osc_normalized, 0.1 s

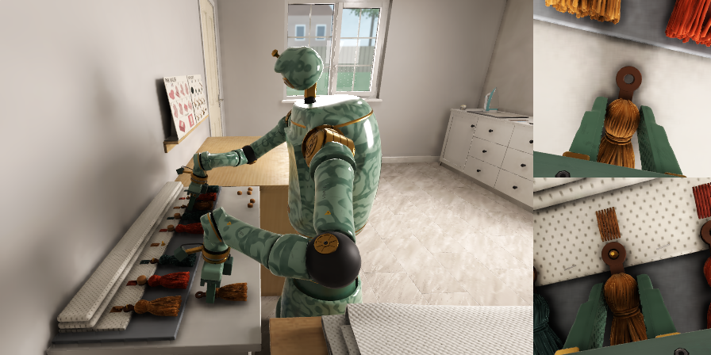R 558 -140 812, 33 -1 -94, -2 -100 0, 29. L 401 346 802, 16 -1 -99, -3 -100 1, 29. Base. Camera 272 896 1350, -3 -93 -37, -100 4 -1

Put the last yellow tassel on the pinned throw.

[-0.010, -0.005, 0.070, -0.001, 0.001, -0.027, 0.21, 0.003, -0.011, 0.072, 0.000, 0.000, 0.000, 1.00, 0.000, 0.000, 0.000]
